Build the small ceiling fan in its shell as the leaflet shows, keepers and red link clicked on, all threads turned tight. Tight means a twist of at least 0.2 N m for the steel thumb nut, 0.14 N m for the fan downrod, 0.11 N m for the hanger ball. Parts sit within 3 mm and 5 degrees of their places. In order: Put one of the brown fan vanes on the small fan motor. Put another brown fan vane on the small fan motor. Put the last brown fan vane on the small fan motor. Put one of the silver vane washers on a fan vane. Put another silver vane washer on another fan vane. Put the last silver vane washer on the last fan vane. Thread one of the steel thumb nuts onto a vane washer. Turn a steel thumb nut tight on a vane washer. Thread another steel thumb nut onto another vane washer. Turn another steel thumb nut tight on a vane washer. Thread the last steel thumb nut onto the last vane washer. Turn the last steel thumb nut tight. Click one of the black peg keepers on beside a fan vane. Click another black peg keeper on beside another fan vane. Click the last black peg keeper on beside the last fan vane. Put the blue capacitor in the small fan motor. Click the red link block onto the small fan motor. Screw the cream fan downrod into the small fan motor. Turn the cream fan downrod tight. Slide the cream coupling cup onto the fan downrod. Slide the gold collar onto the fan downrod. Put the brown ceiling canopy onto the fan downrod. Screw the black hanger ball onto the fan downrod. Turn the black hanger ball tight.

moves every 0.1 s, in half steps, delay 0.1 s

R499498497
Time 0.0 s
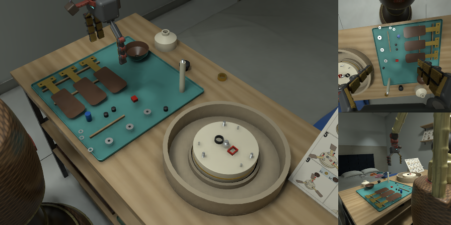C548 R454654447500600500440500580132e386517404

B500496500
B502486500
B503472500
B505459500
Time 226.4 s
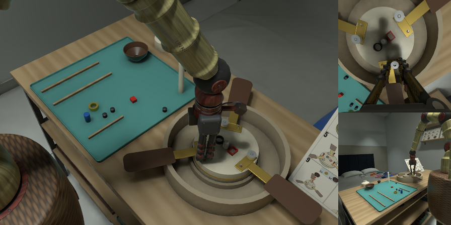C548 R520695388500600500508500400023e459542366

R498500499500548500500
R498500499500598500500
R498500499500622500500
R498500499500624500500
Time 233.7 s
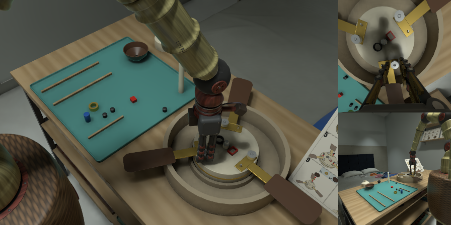C548 R520696388500600500508500400030e460542366

hold
hold
hold
R498496499500526500500
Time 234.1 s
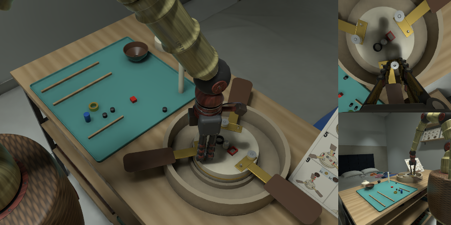C548 R520696388500600500508500400024e460542366

R498496499500574500500
R498496499500610500500
R498496499500622500500
R498496499500624500500
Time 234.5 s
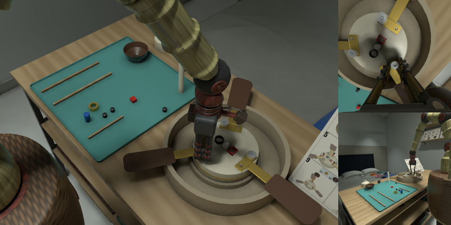C548 R520696388500600500465500406023e460542366

R498496499500624500500
R498496499500624500500
R498496499502624501500
R498496499502624501500
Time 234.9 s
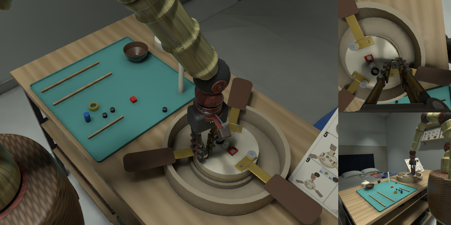C548 R520696388500600500405500468023e460542366

R498496499500624500500
R498496499500624500500
R498496499502624501500
R498496499502624501500
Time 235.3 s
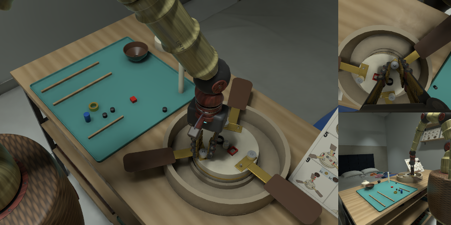C548 R520696388500600500415500553023e460542366

R498496499500624500500
R498496499500624500500
R498496499502624501500
R496496498502624501500
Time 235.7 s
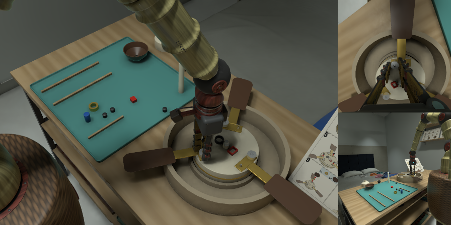C548 R520696388500600500487500599023e460542366

R496496498500624500500
R496496498500624500500
R496496498500624500500
R496496498500624500500
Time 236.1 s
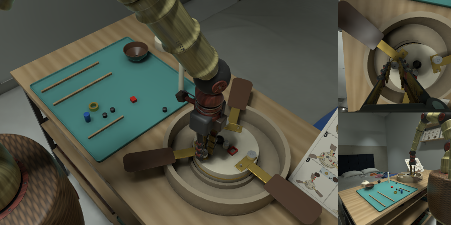C548 R520696388500600500569500573023e460542366

R496496498500624500500
R498496499500624500500
R498496499500624500500
R496496498500624500500
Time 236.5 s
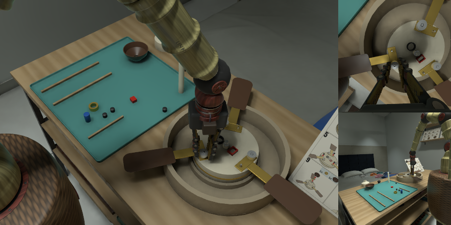C548 R520696388500600500600500493023e460542366

R496496498500624500500
R496496498500598500500
R496496498500552500500
hold
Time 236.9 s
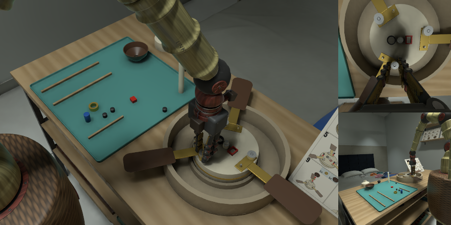C548 R520696388500600500562500422023e460542366

hold
hold
R496496498500498500510
R496496498500498500509
hold
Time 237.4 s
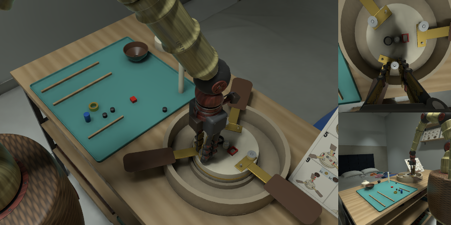C548 R520696388500600500557500418023e460542366

hold
hold
hold
R499498502500474500500
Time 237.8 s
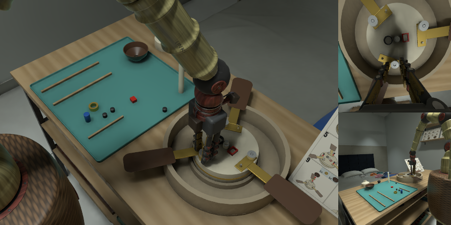C548 R519696388500600500557500418032e460542366

R497498501500428500500
R498496499500390500500
R499496497501378498500
R499496497501376498500
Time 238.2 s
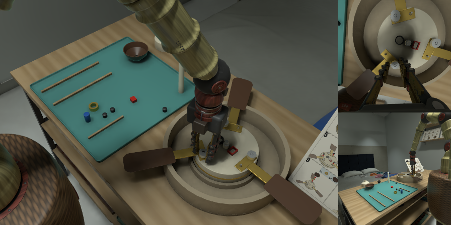C548 R520696388500600500592500460032e460543366

R496498498500376500500
R498496499500376500500
R498496499500376500500
R499496497498376499500
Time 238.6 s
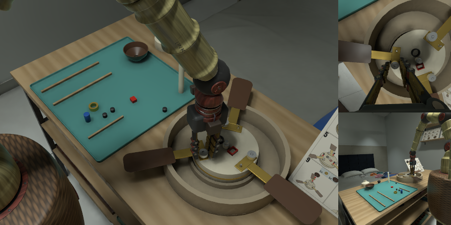C548 R520696388500600500589500546032e460542366

R498498499498376499500
R498498499500376500500
R498498499500376500500
R498496499500376500500
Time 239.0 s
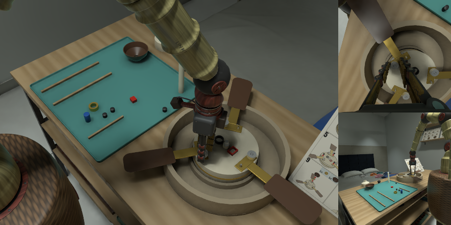C548 R519696388500600500521500598032e460543366

R498496499500376500500
R500496500500376500500
R500498500500376500500
R498496499501376498500
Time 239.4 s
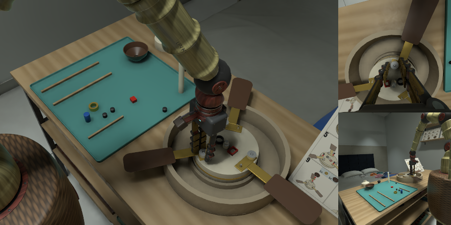C548 R520696388499600500437500578032e460543366

R498496499501376498500
R498496499498376499500
R498498499498376499500
R497498501500376500500
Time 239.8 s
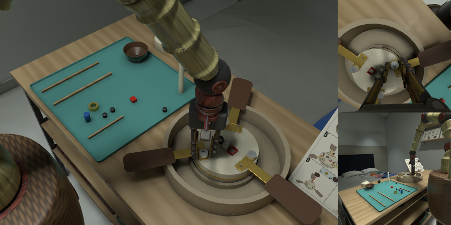C548 R520696388500600500400500501032e460543366

R498496499500376500500
R498496499501376498500
R498496499501376498500
R496498500500376500500
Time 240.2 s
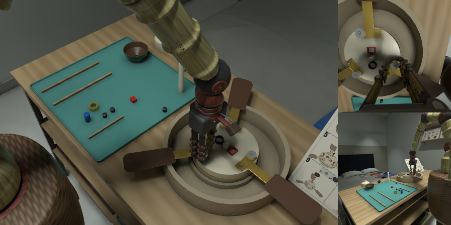C548 R520696388500600500436500423032e460543366

R497496501498376499500
R498498499500404500500
R498496499500450500500
hold
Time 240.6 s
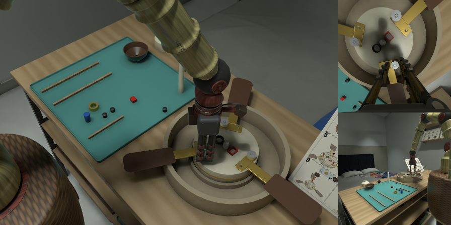C548 R520696388500600500506500400032e460543366

hold
hold
R498498499500500500468
hold
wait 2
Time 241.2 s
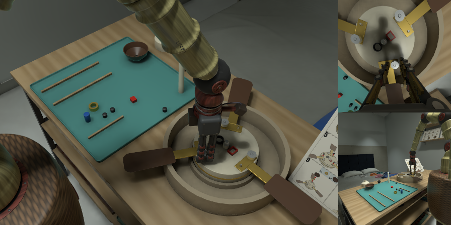C548 R520696388500600500509500400032e460543366

hold
hold
hold
hold
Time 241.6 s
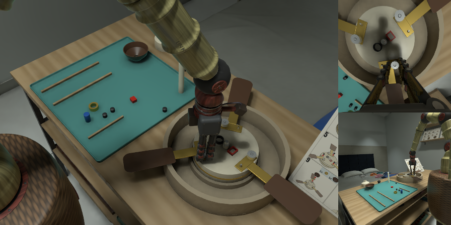C548 R520696388500600500509500400024e460543366

R498496499500526500500
R498496499500574500500
R498496499500610500500
R498496499500622500500
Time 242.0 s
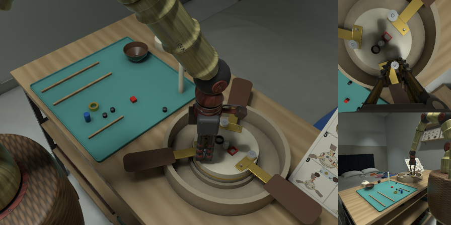C548 R520696388500600500486500401023e460543366

R498496499500624500500
R498496499500624500500
R498496499500624500500
R496496498500624500500
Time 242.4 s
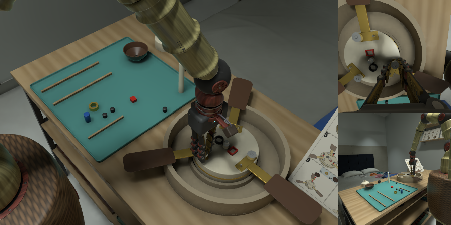C548 R520696388500600500415500448023e460543366

R496496498500624500500
R496496498500624500500
R496496498500624500500
R496496498500624500500
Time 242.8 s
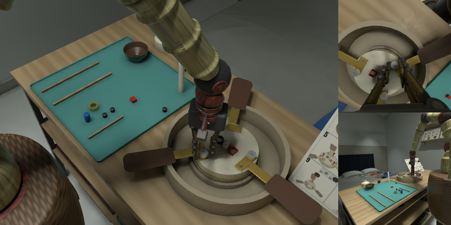C548 R520696388500600500406500533023e460543366

R496496498500624500500
R496496498500624500500
R496496498500624500500
R496496500500624500500
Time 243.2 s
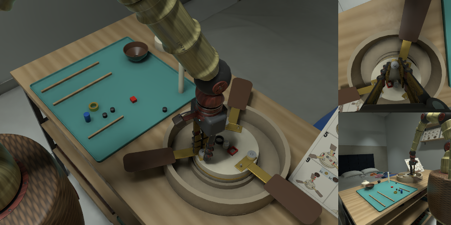C548 R520696388500600500466500594023e460543366

R496496500500624500500
R496496500500624500500
R496496500500624500500
R497496501500624500500
